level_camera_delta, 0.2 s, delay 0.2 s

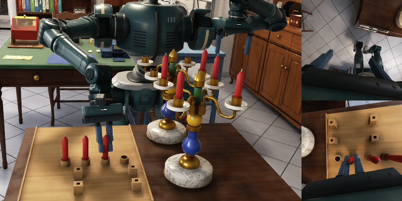R -96 485 863, 15 91 -39, -94 1 -35, 15. L 339 291 1342, 0 100 0, -98 0 -18, 110. Base. Camera 543, 2 36 93, 100 -7 0

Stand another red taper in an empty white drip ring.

R500463501500500500485 L500500500 B500500500
